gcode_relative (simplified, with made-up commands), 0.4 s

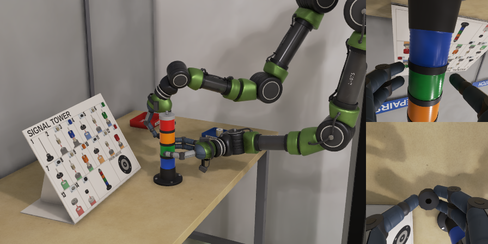R 660 -115 109, 0 1 -100, -94 34 1, 19, tips 0 -19 144, 12 18 146, -12 18 146. L 636 42 113, 99 -14 0, 14 99 0, 65, tips 0 42 145, 12 -41 147, -12 -41 147. Base. Camera 714 1618 744, -7 -94 -32, -100 8 -1

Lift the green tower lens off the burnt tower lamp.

T1 G91 G1 X20.0 Y-15.8 Z-58.9 A-0.4 B0.1 C-1.7 S4.4
T2 G91 G1 X0.0 Y0.0 Z0.0 A0.0 B0.0 C0.0 S65.6
